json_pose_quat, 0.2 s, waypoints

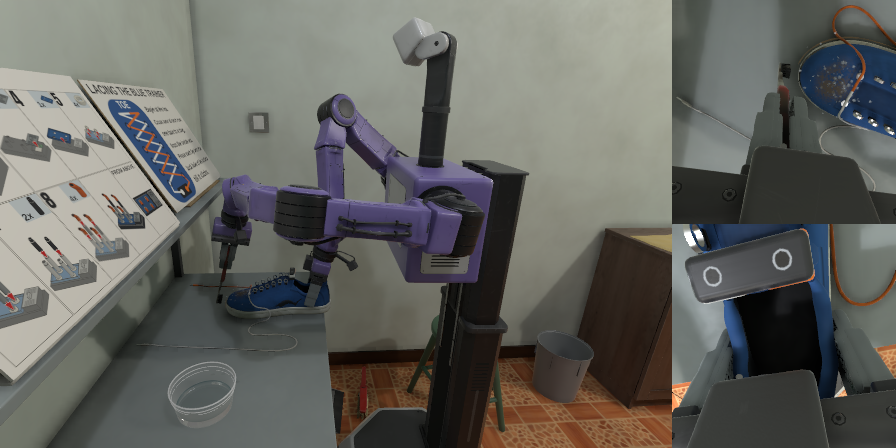R 349 -42 42, 29 1 -96, 0 -100 -1, 73. L 577 -9 159, 26 -9 -96, -95 -22 -23, 9. Base. Camera 321 885 567, -4 -95 -31, -100 4 2
{"right": {"position": [0.349, -0.042, 0.042], "rotation": [0.004, -0.990, -0.002, -0.144], "gripper": 0.073}, "left": {"position": [0.577, -0.009, 0.159], "rotation": [0.045, -0.771, 0.622, -0.130], "gripper": 0.009}, "base": [0.000, 0.000, 0.000]}

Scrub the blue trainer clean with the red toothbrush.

{"right": {"position": [0.350, -0.046, 0.037], "rotation": [-0.001, -0.990, 0.003, -0.140], "gripper": 0.063}, "left": {"position": [0.578, -0.010, 0.154], "rotation": [0.046, -0.772, 0.621, -0.129], "gripper": 0.000}}
